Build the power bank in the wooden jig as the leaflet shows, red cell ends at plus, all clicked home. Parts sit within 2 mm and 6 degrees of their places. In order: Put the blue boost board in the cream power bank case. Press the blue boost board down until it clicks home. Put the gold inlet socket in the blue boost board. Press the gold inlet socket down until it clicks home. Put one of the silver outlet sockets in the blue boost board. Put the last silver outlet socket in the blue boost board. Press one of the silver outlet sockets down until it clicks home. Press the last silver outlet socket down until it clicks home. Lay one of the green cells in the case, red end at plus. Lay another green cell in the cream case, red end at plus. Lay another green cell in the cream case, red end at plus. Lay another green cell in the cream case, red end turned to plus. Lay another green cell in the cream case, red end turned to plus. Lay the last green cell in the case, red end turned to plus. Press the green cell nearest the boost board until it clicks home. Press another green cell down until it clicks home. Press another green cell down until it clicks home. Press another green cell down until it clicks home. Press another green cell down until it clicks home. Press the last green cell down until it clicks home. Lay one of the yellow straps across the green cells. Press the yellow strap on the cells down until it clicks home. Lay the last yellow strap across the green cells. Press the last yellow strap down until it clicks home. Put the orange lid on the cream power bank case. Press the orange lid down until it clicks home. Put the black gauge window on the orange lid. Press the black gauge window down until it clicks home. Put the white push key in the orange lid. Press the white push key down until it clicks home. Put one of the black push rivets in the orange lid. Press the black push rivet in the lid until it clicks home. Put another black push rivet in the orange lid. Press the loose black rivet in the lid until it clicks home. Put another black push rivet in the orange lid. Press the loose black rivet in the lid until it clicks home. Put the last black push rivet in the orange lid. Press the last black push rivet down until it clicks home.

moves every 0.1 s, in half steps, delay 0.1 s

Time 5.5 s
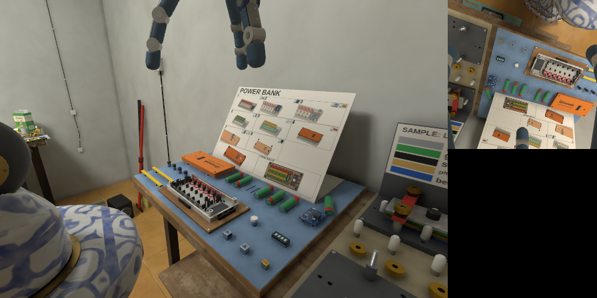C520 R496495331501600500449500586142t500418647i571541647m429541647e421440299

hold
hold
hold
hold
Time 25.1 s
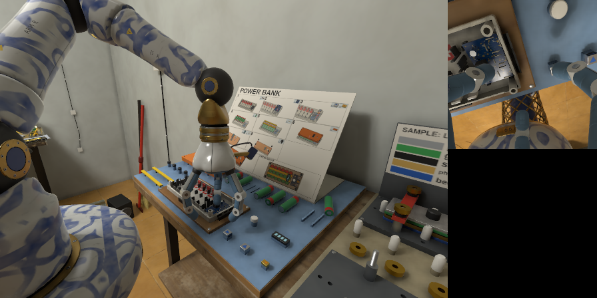C520 R493568354499599486491486401072t500458645i539523647m461523646e423468376

R499512497t500494503
R499500497t500493503
R502488496t500500498i498498498m504498497
R505484494495494502500t500507492i493496491m509495490
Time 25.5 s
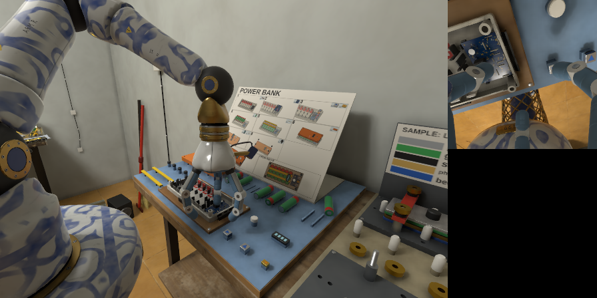C520 R493567353499599485491484402074t500454647i539522646m462522646e422468376

R511486485499486502500t500512488i490494487m511493487
R520494474503480503500t500512488i490494488m510494489
R525502468505474504500t500510492i490494493m509495494
R529506465507470503500t500507496i490494497m509495498
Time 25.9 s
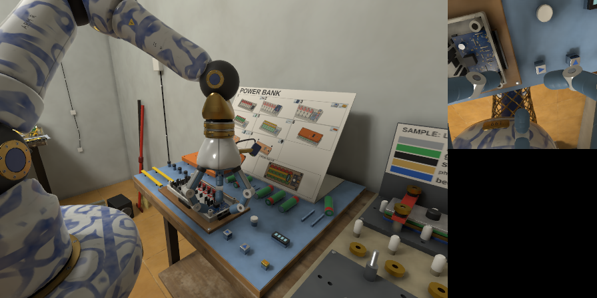C520 R497566348499599486506486401045t500469633i527515633m474515633e428464372

R530506461507468503500t500504499i490495499m510494499
R531506459507468503500t500503500i495498500m504498500
R532506462508468501500t500505500i496498500m504498500
R532506462506468501500t500507500i497498500m503499500
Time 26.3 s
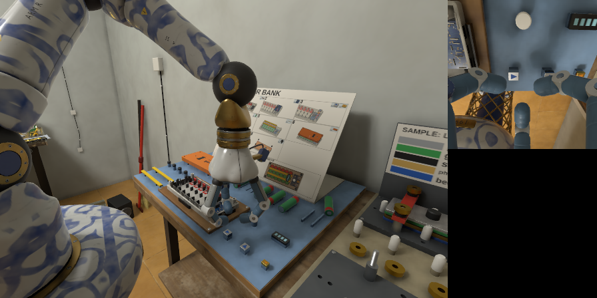C520 R503567340499600491530492405029t500474633i518511633m482510632e439459365

R530506461506468501500t500505500
R530506461506468501500t500504500
R530506463506468501500t500501499i497498499m503498499e546496470
R528506467506472501500t500509495i487493492m512492492e540498474
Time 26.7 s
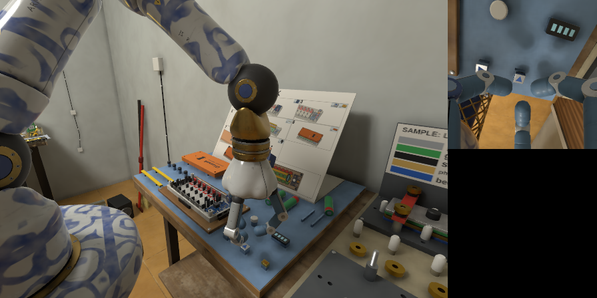C520 R510569332500600496552497414021t500480632i516509632m485509632e449457358

R524506471506476501500t500501499i498499499m501499499
R520506476504480500500t500507496i491495494m508495494
R515506481503484499500t500497503i507504504m493504504
R509508489503490499500
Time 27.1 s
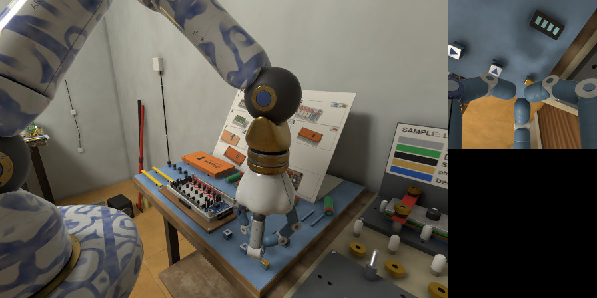C520 R515570327500600499564499423007t500486629i508505628m491505628e456457353

R505508494503494499500
R502506496
Rm499501501
hold
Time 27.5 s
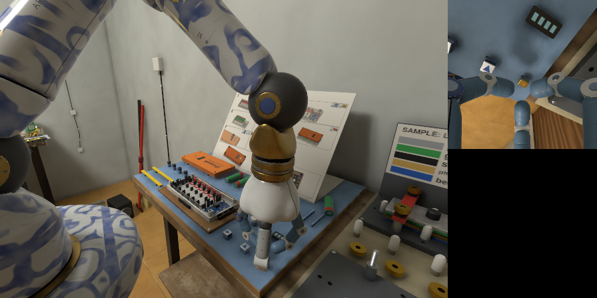C520 R515571326500600500566500425020t500482633i515509632m485509632e458457352

hold
R501516498
R502532496500502500500t500503500i498499500m502499500
R501524498t500505500i496497500m504498500
Rt500505500
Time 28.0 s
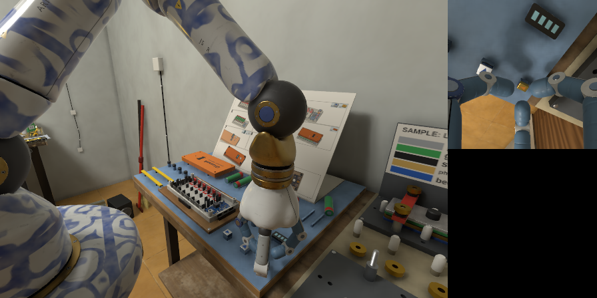C520 R516575325500600500566500425018t500483633i515509632m485509633e461459353

R498500499t500505500i496497500m504497500
Rt500504500i496498500m504497500
Rt500501499i498499499m502499499
Rt500502499i497498498m503498498
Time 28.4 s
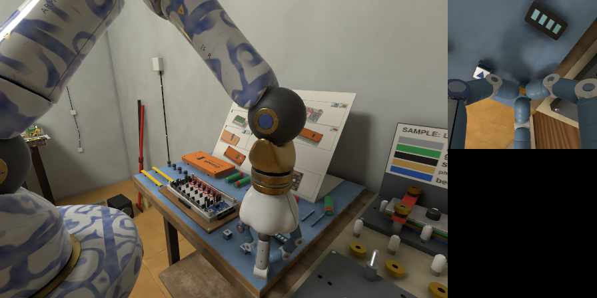C520 R515576325500600500566500425007t500489633i510506632m490506633e461459352

Rt500502499i497498498m503498498
Rt500502499
Rt500499500i501501501m499501501
Rt500501500i499500500m501499500
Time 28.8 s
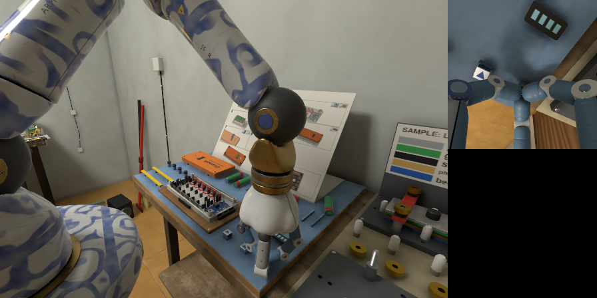C520 R515576325500600500566500425002t500491632i508504632m493504632e461459352

Rt500500501i501501502m500501502
Rt500501500i499499500m502499500
Rt500501499i498499499m502499499
Rt500500501i500500501m499500501
Rt500497501i503502501m496502501
Rt500491501i508505501m492505501
R500498500t500492500
hold
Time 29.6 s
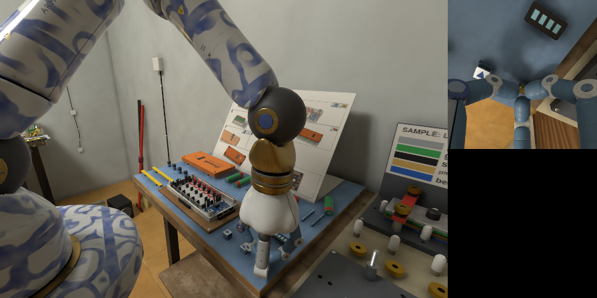C520 R515576325500600500566500425011t500486633i512507632m488507633e461459352

hold
hold
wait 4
R500494500
R502486501t500498500i502501500m498501500
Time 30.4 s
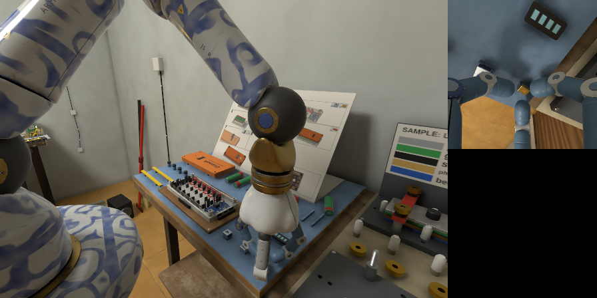C520 R515575325500600500566500425019t500482632i515509633m485509633e460459352

R502470505t500492500i507504500m493504500
R503456508t500498500i502501500m498501500
R503444512t500494500i505503500m494503500
R506438516t500491501i508504500m492505500e464484502
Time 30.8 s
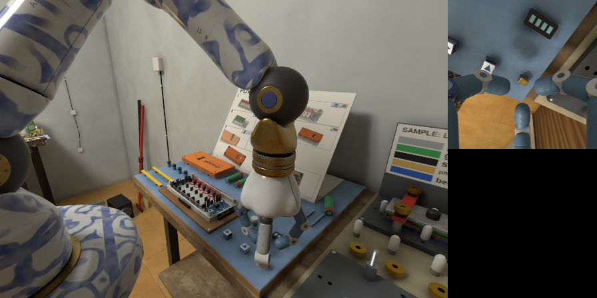C520 R516568326501600500566500425028t500478632i519511633m481511633e457456352

R505436518t500487504i511506504m488507504
R505438518
R505448513
R505462509m498501501
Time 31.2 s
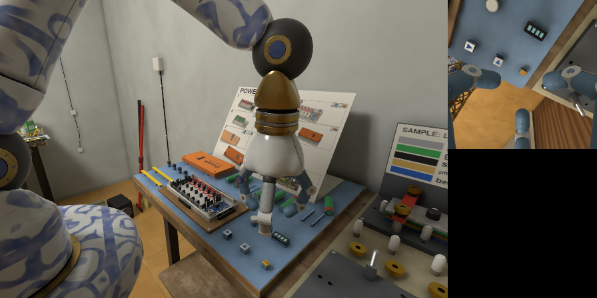C520 R517554330501600500566500425052t500466636i529517636m470517636e449453351

R502480505
hold
hold
hold
R500496500
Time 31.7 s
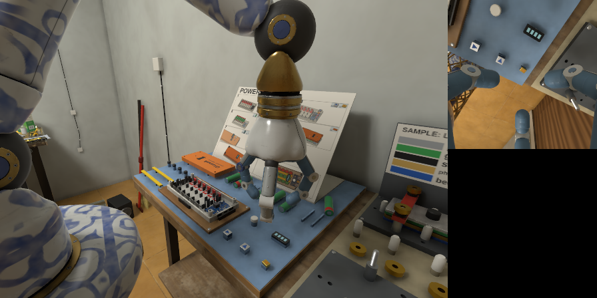C520 R517551331500600500566500425054t500465636i530517636m469518637e447451350

R500492500500502500500t500502498i498499497m502499497
R500496496500516500500t500510496i493496496m507496496
R499506493498536499500t500513496i490495496m510494496
R497530488498560499500t500510498i491495498m510494498
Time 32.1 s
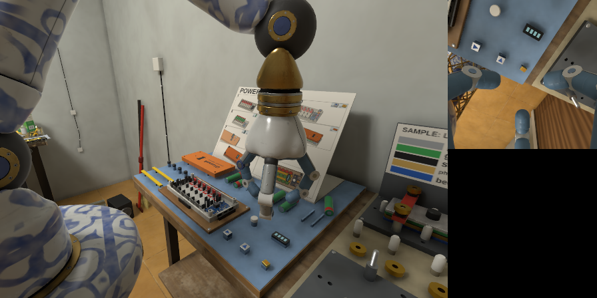C520 R517550330500600500559500419045t500470634i526515634m473516634e447452351

R496552485500578500500t500504499m509495499
R497560481500586500500t500501500i496497500m505497500e533544548
R496562481500586500500t500504500i496498500m504498500e534548546
R495558482501580498500t500503499i497498498m503499498e531546538
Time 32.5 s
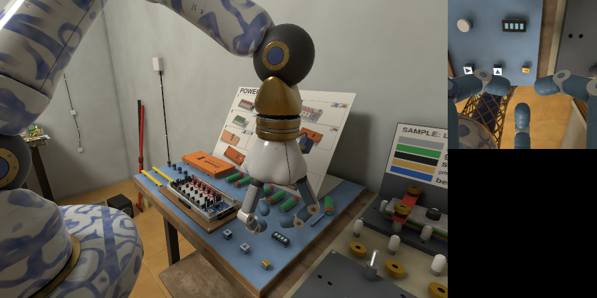C520 R517561327500600500505500400027t500477632i519511632m482510633e453461361

R497550483501572498500t500511494i487493491m513493491
R497540488500552500500t500502500i498499500m501499500
R498530495500530500500t500506497i491495495m509494495
R499516497498512499500t500497504i505503505m494503505
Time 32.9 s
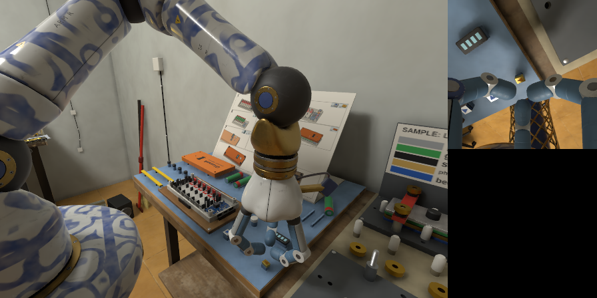C520 R516571324500600500460500408011t500484630i511507629m489506629e459468365

Rt500498502
R500500500500500500500
hold
R500500500
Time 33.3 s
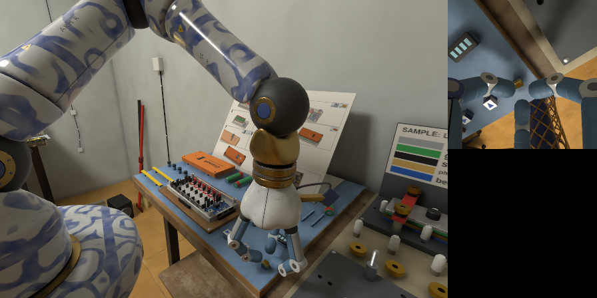C520 R516573324500600499457500410019t500482632i515509632m485509633e459468365

R498508504500502500500
R497516507500504500500
R498520505
R498520499
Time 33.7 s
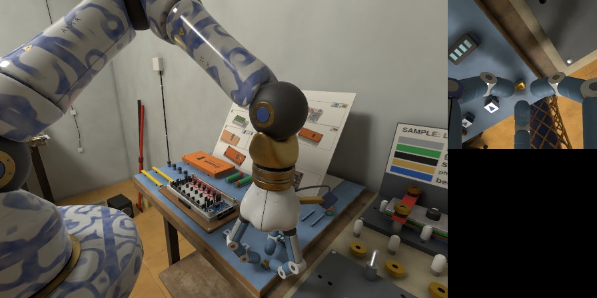C520 R515574325500600500456500410020t500482632i515509633m484509633e459469366

hold
hold
R499500502
Rt500505500i496497500m505497500
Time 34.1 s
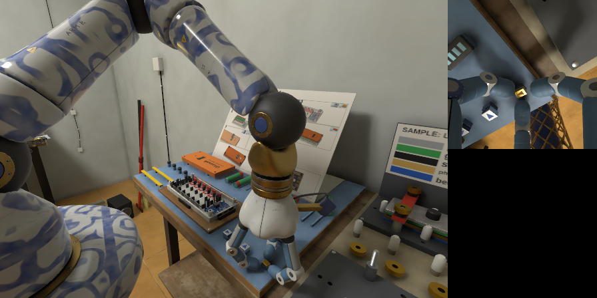C520 R515577325500600499456500410020t500482632i515509633m484509633e461470366

hold
Rt500505500i496497500
Rt500504500i495498500m505497500
Rt500500499i499499499m502499499
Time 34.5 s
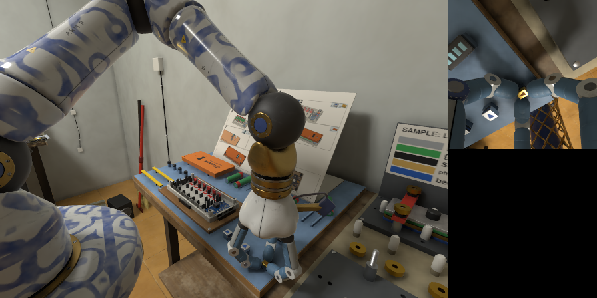C520 R515577325500600499456500410011t500487633i512507633m488507633e461470366

Rt500501498i497499497m503498497
hold
hold
Ri498499499
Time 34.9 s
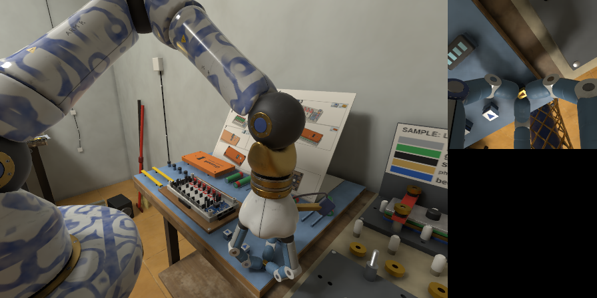C520 R515577325500600499456500410009t500487632i511506632m489506632e461470366

Ri499499500m502499499
hold
R500496500
R500492500
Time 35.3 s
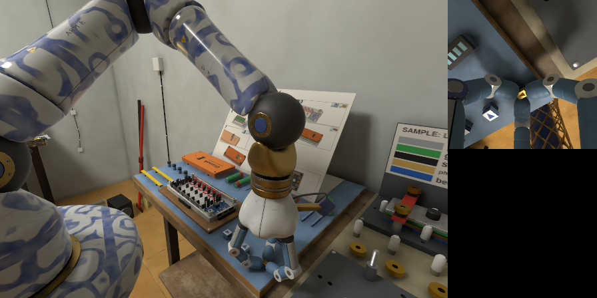C520 R515577325500600499456500410009t500487632i511506632m489506632e460470366

R498482504500494500500
R496470509500480500500
R490470517500454500500
R485482528500424500500
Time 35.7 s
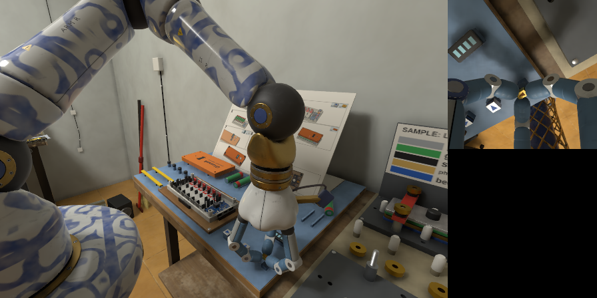C520 R515572326501600499466500406009t500487632i511506632m489506632e456466365

R481492538500404500500e470466480
R480494539499396502500
R479494541499396502500
R480494539502396501500
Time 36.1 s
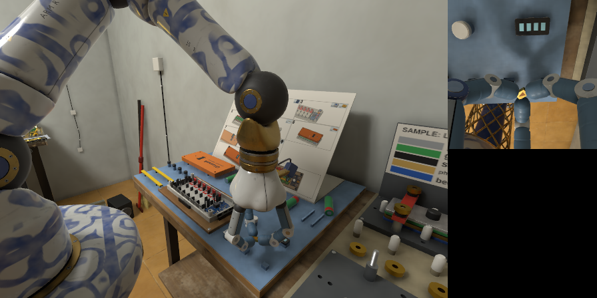C520 R511571333501600499526499403009t500487632i511506632m489506632e451460361

R478496539502396501500
R480496539500396500500e480476471
R479494541499396502500
R478494540499396502500
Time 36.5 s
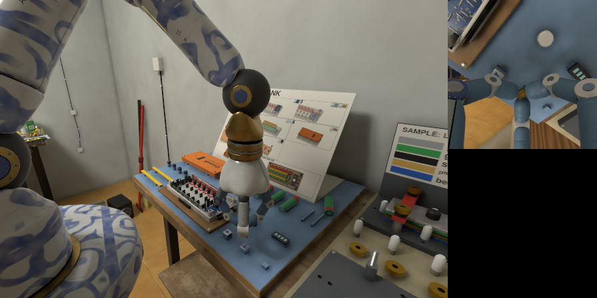C520 R506570343501600499591499459009t500487632i511506632m489506632e445452352

R480494539502398501500
R480496539501398503500
R480496539499396502500
R478494539500396500500e490490483
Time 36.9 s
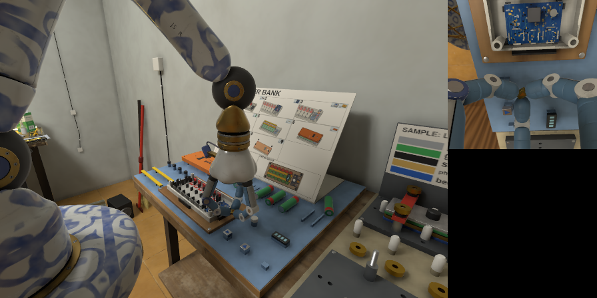C520 R502569352501600499594500534009t500487632i511506632m489506632e444448346

R479494537502400501500
R482496536501408503500
R487500529500426500500
R489508519500448500500
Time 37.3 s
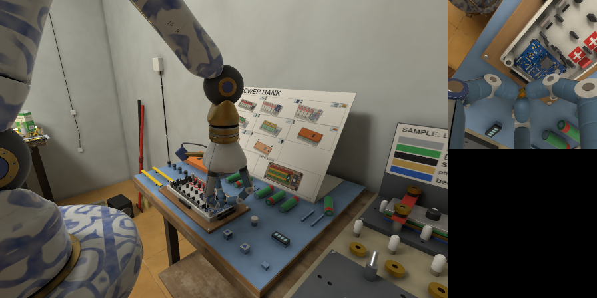C520 R498568359500600500554500584009t500487632i511506632m489506632e443447344

R493510510500472500500i498498499m501498499
R498506504500490500500
hold
hold
